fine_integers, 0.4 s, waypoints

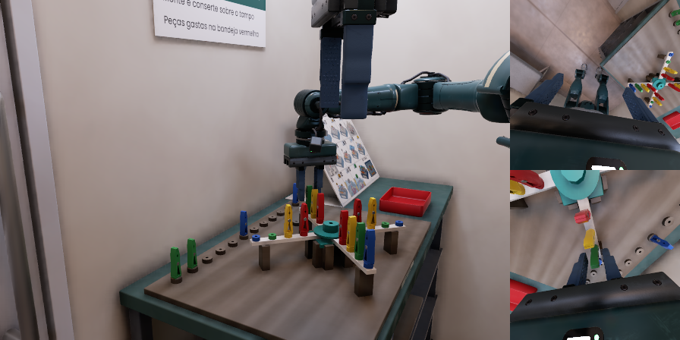R 382 -462 116, -1 0 -100, 97 24 -1, 28. L 415 34 362, 0 0 -100, 0 -100 0, 110. Base. Camera 492 433 387, 2 -97 -23, -100 -1 -1
38173,-46217,11635,-19295,-24774,100,2805,41542,3425,36230,31403,30,27,11000,0,0,0

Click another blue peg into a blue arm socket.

38502,-46303,17134,-19516,-24606,99,2805,41564,3404,36194,31407,28,26,11000,-8,-6,-1
